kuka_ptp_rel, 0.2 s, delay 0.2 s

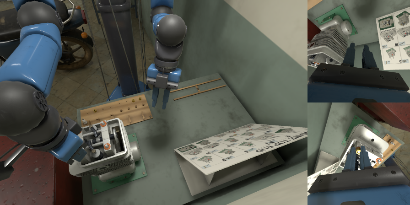R joints -11 44 62 0 -106 -130, 665 -103 304, 0 0 -100, -62 -78 0, 13. L joints -7 5 115 7 -95 -14, 527 137 275, 39 -17 -91, 39 92 0, 23. Torso joints 817. Base. Camera 803 72 714, -54 9 -84, 15 99 1

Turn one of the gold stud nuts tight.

R: PTP_REL {A1 -0.02, A2 -0.03, A3 0.03, A4 -0.02, A5 -0.04, A6 15.97}
R: GRIP(7.4)
